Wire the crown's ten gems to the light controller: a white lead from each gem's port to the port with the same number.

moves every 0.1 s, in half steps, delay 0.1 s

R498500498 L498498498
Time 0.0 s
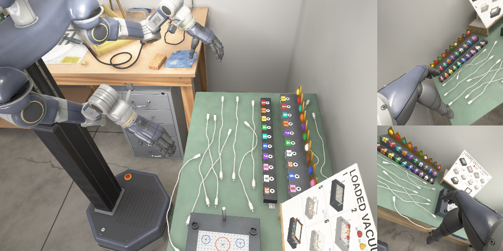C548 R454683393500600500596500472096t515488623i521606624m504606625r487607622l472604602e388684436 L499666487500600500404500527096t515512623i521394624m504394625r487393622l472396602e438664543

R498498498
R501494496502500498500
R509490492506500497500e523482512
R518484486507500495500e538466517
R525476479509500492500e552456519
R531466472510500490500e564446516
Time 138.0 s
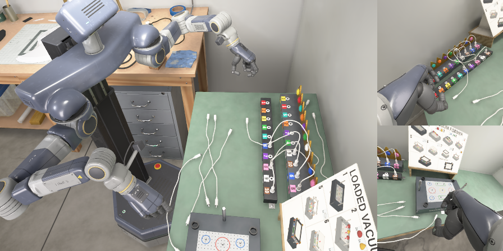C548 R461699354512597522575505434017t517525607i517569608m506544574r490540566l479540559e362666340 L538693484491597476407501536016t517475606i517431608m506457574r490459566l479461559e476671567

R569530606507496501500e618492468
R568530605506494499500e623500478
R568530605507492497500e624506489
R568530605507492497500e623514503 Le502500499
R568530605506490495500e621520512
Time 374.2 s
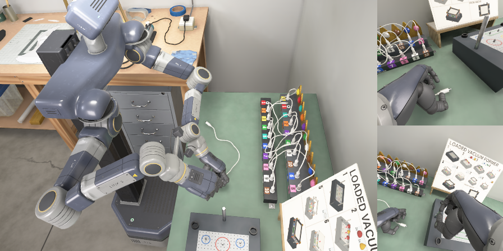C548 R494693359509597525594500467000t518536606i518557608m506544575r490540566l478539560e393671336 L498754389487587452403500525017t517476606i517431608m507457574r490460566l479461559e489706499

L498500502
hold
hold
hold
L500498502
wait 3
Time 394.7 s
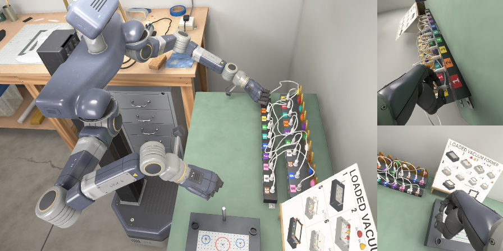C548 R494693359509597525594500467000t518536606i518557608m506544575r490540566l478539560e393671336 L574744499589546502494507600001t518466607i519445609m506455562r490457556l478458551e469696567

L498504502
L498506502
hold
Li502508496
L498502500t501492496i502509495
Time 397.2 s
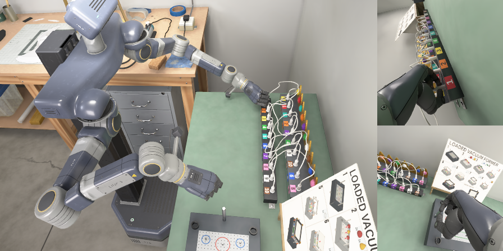C548 R494693359509596525594500467000t518536606i518557608m506544575r490540566l478539560e393671336 L573747499589545502494508600000t516465606i519445609m506455562r490457556l478458551e467700566

L498504502
L498504502
hold
hold
Rt500499500i500501500 Lt503481489
Rt500491501i499510500 L496502503t501491495i502510494
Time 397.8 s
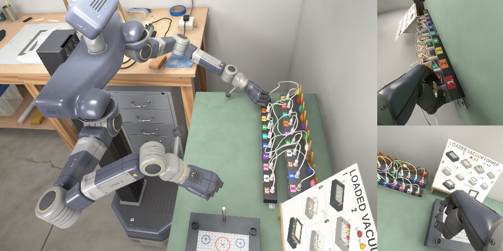C548 R494693359509597525594500467000t518536606i518557608m506544575r490540566l478539560e393671336 L573747499589546502494507600000t517465607i519445609m506455562r490457556l478458551e467699567

Rt499489501i498512500 L498500502t500501500i500501500
L498500502t500502500i500499500
Rt499495500 L498500502t500503501i500497500
Ri500501500 L496498503t500504499i500496499
L494494501t499508500i498489499m500501503r500502502l500501502
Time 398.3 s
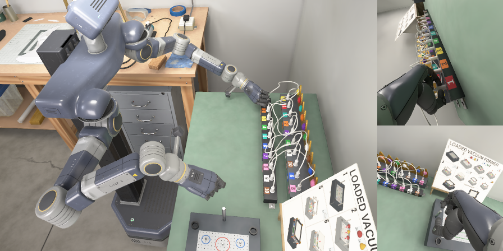C548 R494693359509597525594500467016t517525607i517569608m506544575r490540566l478539560e393671336 L573747499589546502494507600005t517468607i519442609m506455562r490457556l478458551e467699567

L484488501t500509500i498488498m500502507r500501504l501502503
L474484500t500504500i498491499m500502507r500502507l501502506
L459476499i499497499m500501507l500501503
L449470498m500500505r500500504
L447464501r500500502l500500502
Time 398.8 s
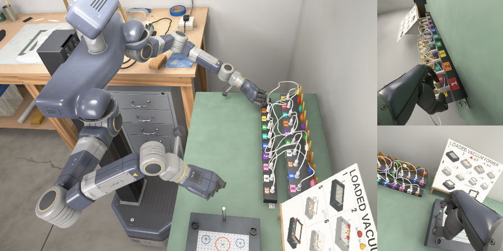C548 R494693359509597525594500467017t517525607i517569608m506544575r490540566l478539560e393671336 L566743499589546502494507600017t517476607i517430607m506457571r490459562l478460556e463694572

L450460502500498500500m500499502r500500502
L452446504492482503500r500500502
L451430508485464507500r500500502l500500502
L443412514481450507500r500501501
L437402521479442510500r500501501
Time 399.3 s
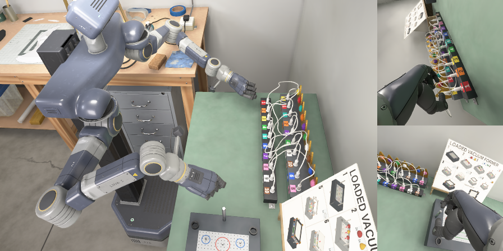C548 R494693359509597525594500467017t517525607i517569608m506544575r490540566l478539560e393671336 L553728501586549514476514596017t517475607i517431607m506456574r490459566l478460559e458682579

L438406531470434517500l501501501
L445418538462432525500
L460440541457438532500
L473458543453446536500e504480501
L479466544453460534500e480482512
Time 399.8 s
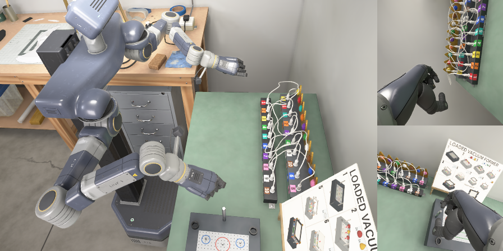C548 R494693359509597525594500467017t517525607i517569608m506544575r490540566l478539560e393671336 L537708511555575536424527559017t517475607i517431607m506456574r490460566l479461560e458674581

L479468546452474530500e451486520
L477470546452486526500
L475470547453494524500
L475470547456492526500
L477470546458488527500
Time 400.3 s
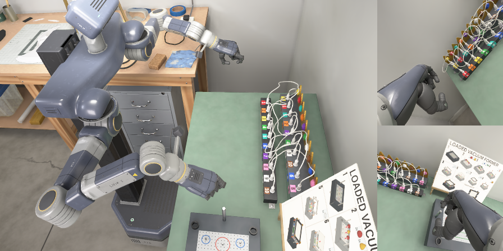C548 R494693359509597525594500467017t517525607i517569608m506544575r490540566l478539560e393671336 L530701522527596506408524532017t517475607i517431607m506456574r490460566l479461560e441673586

L479472542461478531500
L478474540465468532500e481480505
L479478534472468529500
L483484529479474522500
L489490518488484512500
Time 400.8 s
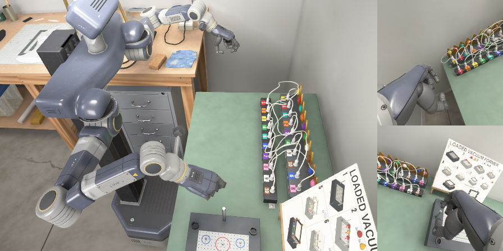C548 R494693359509597525594500467017t517525607i517569608m506544575r490540566l478539560e393671336 L524694531503597478400504504017t517475607i517431607m506456574r490460566l479461560e435670587

L495496507495494505500
hold
hold
hold
hold
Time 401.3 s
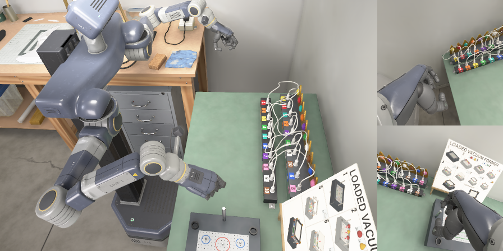C548 R494693359509597525594500467017t517525607i517569608m506544575r490540566l478539560e393671336 L524693533501596474400500499017t517475607i517431607m506456574r490460566l479461560e434670587

hold
hold
hold
hold
hold
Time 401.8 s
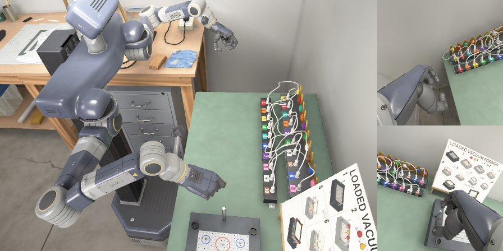C548 R494693359509597525594500467017t517525607i517569608m506544575r490540566l478539560e393671336 L523693533501597474400500499017t517475607i517431607m506456574r490460566l479461560e434670587

hold
hold
hold
hold
hold
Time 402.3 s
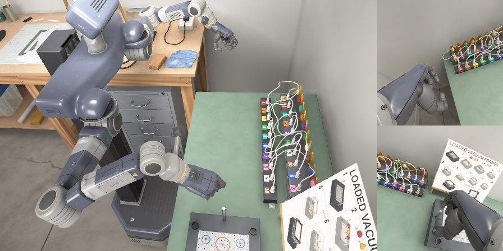C548 R494693359509597525594500467017t517525607i517569608m506544575r490540566l478539560e393671336 L523693533501597474400500499017t517475607i517431607m506456574r490460566l479461560e434670587

done
